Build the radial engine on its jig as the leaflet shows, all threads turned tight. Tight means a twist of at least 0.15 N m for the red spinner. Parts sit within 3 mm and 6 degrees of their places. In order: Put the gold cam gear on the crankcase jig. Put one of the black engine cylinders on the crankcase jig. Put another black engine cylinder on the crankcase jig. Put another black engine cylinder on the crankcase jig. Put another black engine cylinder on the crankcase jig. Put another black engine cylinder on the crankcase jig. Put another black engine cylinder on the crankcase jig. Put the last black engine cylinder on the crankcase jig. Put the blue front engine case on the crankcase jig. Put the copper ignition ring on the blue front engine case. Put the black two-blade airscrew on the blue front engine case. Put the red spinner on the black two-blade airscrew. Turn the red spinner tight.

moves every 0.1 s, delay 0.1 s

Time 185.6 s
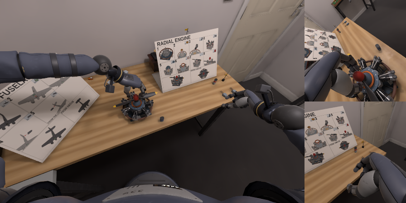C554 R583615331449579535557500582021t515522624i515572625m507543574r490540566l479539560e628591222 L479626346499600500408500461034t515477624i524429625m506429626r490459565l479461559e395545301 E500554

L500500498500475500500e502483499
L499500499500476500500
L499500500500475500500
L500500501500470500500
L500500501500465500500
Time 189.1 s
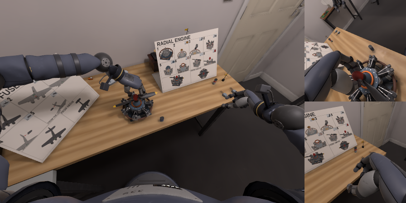C554 R583615331450579535557500582021t515522624i515572625m507543574r490540566l479539560e628592221 L479626346500600501401500513018t516470624i525438625m506437625r490457556l478458551e398556303 E500554

L501499499500555501500t501470488
L501499499499558501500e549508524
L501499499499558501500
L501499499500558501500e553500518
L501499499500555501500
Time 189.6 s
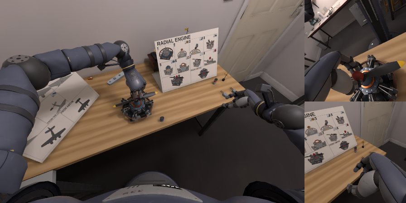C554 R583614331450579535557500582021t515522624i515572625m507543574r490540566l479539560e628591221 L479626346501600501462500593018t516470624i524437625m506437625r490457556l478458551e422560315 E500554

L501499499500547502500t501469487e539495508
L501499499500535502500
L501499499500518501500
L501499499500506501500
hold
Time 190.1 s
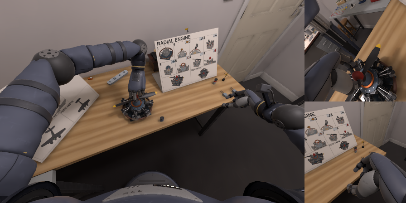C554 R583614331450579535557500582021t515522624i515572625m507543574r490540566l479539560e628591222 L480626346501600500514500599018t516470624i524437625m506437625r490457556l478458551e434559317 E500554

hold
L501499498501499501500t500479493i498510497m500509497
L501499498501497501500t500495498i499502499m500502499
L501498499500496501500t500501500i500499500m500499500
L501498499500494501500t500502500i500498500m500498500
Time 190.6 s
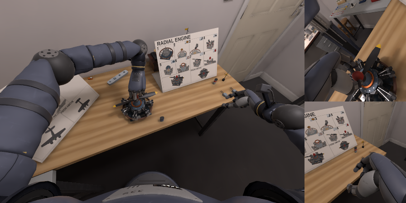C554 R583614331450579535557500582021t515522624i515572625m507543574r490540566l479539560e629591222 L480626346500600500510500599021t516472624i524436625m505436625r490457556l478458551e434559317 E500554

L500497499500484500500t500503500i500497500m500497500
L500497499500471500500t500505500i500495500m500495500r500501501l500500501e478500496
L498499500500457501500t499505500i499494500m500495500r500502504l500501504
L498500500500448500500t499503500i499496500r500501503l500501503e455499488
L498500499500444500500t499501500m501498500r500502506l501502505
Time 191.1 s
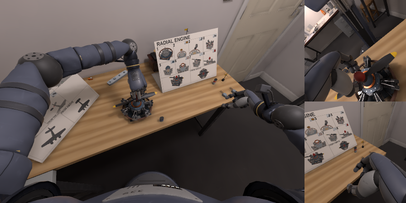C554 R583615331449579535557500582021t515522624i515572625m507543574r490540566l479539560e628592221 L480626346500600500450500587034t516478624i524429625m506430625r490459559l478459554e420559314 E500554

L498500499500444500500t499499500r500501504l500500503
L499500499500444500500l500500503e452494477
L500500500501445500500t500499500r500500502l500500502
Re500501500 L500499500501453499500r500500502e469482481
L500500499500462498500r500500502
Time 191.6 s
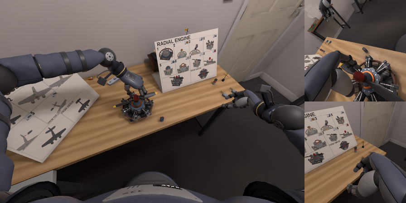C554 R583615331449579535557500582021t515522624i515572625m507543574r490540566l479539560e628592222 L480625346500600500400500498033t515477624i523429625m506429625r490460564l478460558e397554303 E500554

L500500500500466499500r500500502l501500501e491472493
L500500500501470500500
L500500499501475500500
L500500498500477500500l500501501
L500500499499478500500e504486500
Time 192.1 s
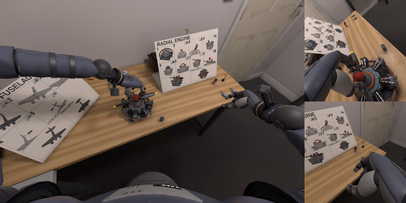C554 R583615331449579535557500582021t515522624i515572625m507543574r490540566l479539560e628592222 L479626346500600501412500452033t515477624i523429625m506429625r490460566l479460559e397539302 E500554

L500500500499479500500
L499500500500475500500
L500499500500469500500
L500500501500464500500
L500500501501458500500
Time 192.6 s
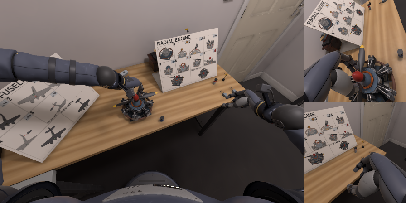C554 R583614331450579535557500582021t515522624i515572625m507543574r490540566l479539560e628592222 L479625346500600499448499415033t515477624i523429625m506429625r490460566l479461560e396545302 E500554

L501500501501451500500e524515517
L501500501500446500500
L501501501500443501500e543513524
L500503499500447501500
L501502499500457501500
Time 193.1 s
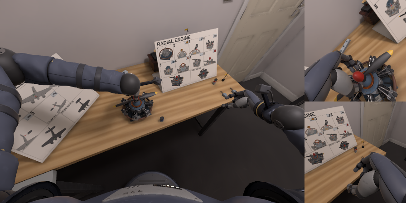C554 R583615331449579535557500582021t515522624i515572625m507543574r490540566l479539560e628592222 L479626346501600501542500409033t515477624i523429625m507429625r490460566l479461560e413554312 E500554

L500501499499469501500t500493500i500506500m500508500e525508509
L500501499499483501500t500497499i500502500m500502499
Lt501485497i499507499m499507498r500500499l500499498
L500500499500501500500t500496500i500504500m500501500r500500501l501500500
L500500500500508500500t500503501m500499501
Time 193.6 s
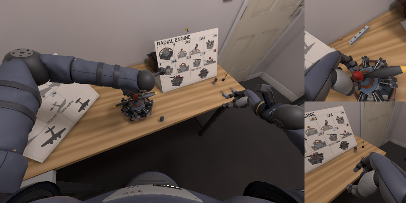C554 R583615331449579535557500582021t515522624i515572625m507543574r490540566l479539560e628592222 L480626346500600501566500425023t515471624i523434625m506433625r490460565l479461559e420556314 E500554

L499500500500518500500t501490497i500505498m500505498r500500499l501500500
L499500500499530500500t503474490i498511496m499513494r500500497l500500498e477490492
L500500500499542500500t503467485i498515494m499516493
L499499500500550500500t503466484i498516494m499516493r500500497l500500497e461485482
L499499500501553499500t502465483i498516494m500516493r500500497
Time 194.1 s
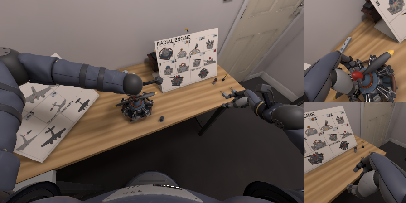C554 R583615331449579535557500582021t515522624i515572625m507543574r490540566l479539560e628592222 L480627346499600499509499400018t517469623i523436624m505435624r490460563l479461557e406551309 E500554

L499498500500552499500t502466484l501499497e466485479
L500498500500549499500r500500497
L500499500500545499500t501467484i498517494l501499498e487479489
L500499500500534499500i498516494r500499497l500500498e499475496
L501498501500524499500
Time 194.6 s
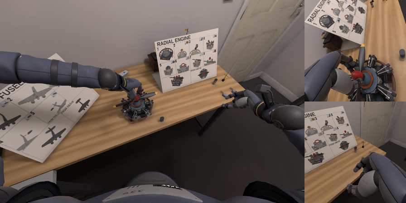C554 R583615331450579535557500582021t515522624i515572625m507543574r490540566l479539560e628592221 L479627346500600500431500427018t517468623i523437624m506435624r490460559l479460554e396541302 E500554

L501498500500520500500t500470486i498514495m500514494r500499498l500500498
L501498501500519500500t498477491i499510497m500510496r499499498l500499498
L501498501500519500500e502498501
L501499501500521500500t499474489i499512496m500512495r499499499e490523498
L501499501500524500500t500469486i498513495m500514494r500499499l500499499e485539496
